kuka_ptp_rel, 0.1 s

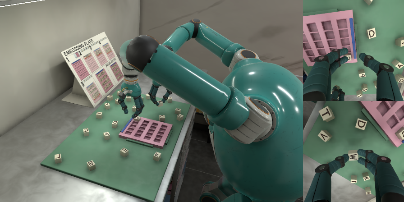R joints 118 64 -87 123 100 -78 37, 407 -120 72, 1 0 -100, 70 71 1, 19, tips 0 -19 145, 12 17 146, -12 17 146. L joints 139 41 -114 93 -58 63 56, 493 31 75, -1 1 -100, 99 -15 -1, 27, tips 0 23 145, 12 -21 147, -12 -21 147. Torso joints 418. Base. Camera 160 813 635, 25 -82 -51, -94 -33 6

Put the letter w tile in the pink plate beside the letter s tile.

R: PTP_REL {A1 0.80, A2 -3.65, A3 -0.30, A4 -3.61, A5 0.69, A6 0.10, A7 5.11}
R: GRIP(4.2)
L: PTP_REL {A1 -1.88, A2 1.50, A3 0.70, A4 -2.91, A5 -0.63, A6 1.70, A7 -8.35}
L: GRIP(26.8)
